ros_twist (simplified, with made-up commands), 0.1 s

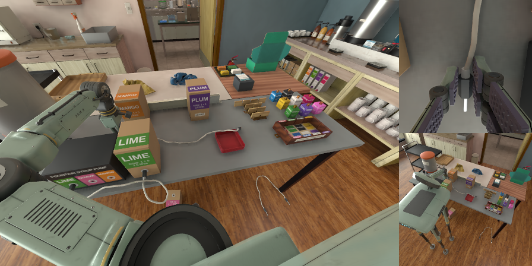R 781 194 839, 0 1 -100, -98 17 0, 16. Base. Camera 231 -26 1344, 64 -22 -74, -32 -95 0

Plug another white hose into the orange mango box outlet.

twist: {linear: {x: -0.003, y: -0.003, z: 0.040}, angular: {x: -0.14, y: -0.04, z: -0.72}}
gripper: {position: 0.000}
cmd_vel: {linear: {x: 0.000, y: 0.000}, angular: {z: 0.00}}
